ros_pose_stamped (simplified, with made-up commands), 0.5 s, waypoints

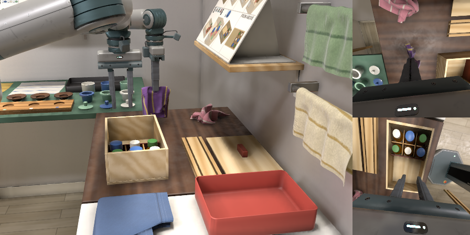R 512 -49 179, 0 0 -100, -100 0 0, 39. L 652 204 154, 0 1 -100, 6 -100 -1, 3. Base. Camera 476 -1122 532, 18 92 -35, 98 -19 0
right_pose: {position: {x: 0.5123, y: -0.0488, z: 0.1793}, orientation: {x: -0.707, y: 0.708, z: 0.001, w: 0.003}}
right_gripper: {position: 0.0389}
left_pose: {position: {x: 0.6516, y: 0.2044, z: 0.1543}, orientation: {x: -1.000, y: -0.029, z: 0.002, w: 0.005}}
left_gripper: {position: 0.0027}
base: {forward: 0.0000, left: 0.0000, turn_left: 0.000}

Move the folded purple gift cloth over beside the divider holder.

right_pose: {position: {x: 0.5122, y: -0.0489, z: 0.1792}, orientation: {x: -0.707, y: 0.708, z: 0.001, w: 0.003}}
left_pose: {position: {x: 0.7302, y: 0.2107, z: 0.1501}, orientation: {x: -1.000, y: 0.000, z: 0.001, w: 0.006}}
left_gripper: {position: 0.0045}
